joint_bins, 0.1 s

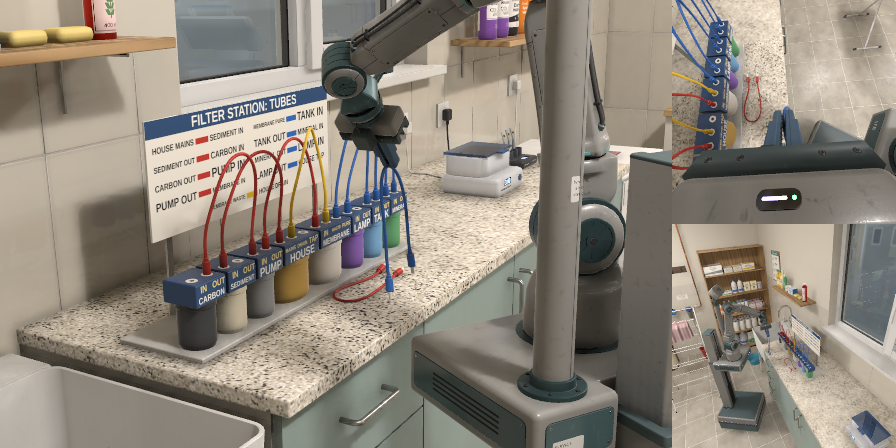R joints -71 3 -35 120 -43 69 -65, 434 101 1212, 34 -56 -75, -85 -52 1, 5. Torso joints 608. Base. Camera -928 884 1523, 86 -43 -26, -45 -89 -2

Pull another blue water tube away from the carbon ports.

129 130 127 127 129 126 126 0 128 128 128 128
